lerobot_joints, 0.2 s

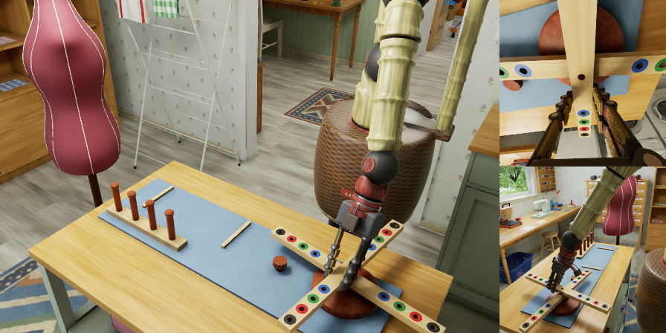R joints -17 -11 86 71 -46 15 73, 570 117 100, 42 -9 -91, 23 97 1, 35. Torso joints 387. Camera 1309 325 875, -72 -44 -54, -52 85 0
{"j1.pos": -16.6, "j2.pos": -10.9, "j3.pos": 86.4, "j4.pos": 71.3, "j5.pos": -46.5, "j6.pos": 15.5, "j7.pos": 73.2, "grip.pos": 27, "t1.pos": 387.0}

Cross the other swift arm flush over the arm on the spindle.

{"j1.pos": -16.6, "j2.pos": -10.5, "j3.pos": 87.0, "j4.pos": 70.6, "j5.pos": -46.9, "j6.pos": 15.3, "j7.pos": 73.7, "grip.pos": 15, "t1.pos": 387.1}
